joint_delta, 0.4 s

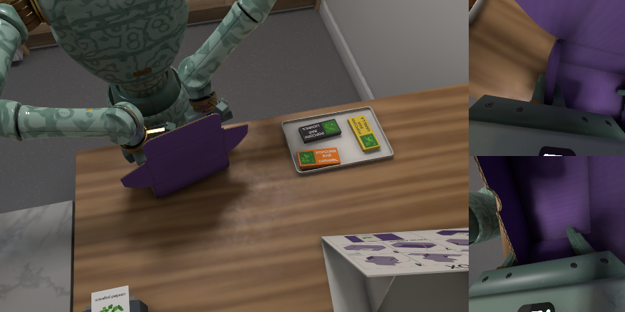R joints 105 27 -101 100 -112 83 -45, 514 -62 22, -1 17 -99, 100 7 0, 76. L joints 131 17 -136 119 -142 66 -79, 538 109 26, 53 4 -85, 4 -100 -1, 9. Torso joints 193. Base. Camera 1046 -54 876, -47 19 -86, 40 92 -2

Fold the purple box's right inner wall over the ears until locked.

R548468458491482568498499 L498497496504485504507491 B500500500
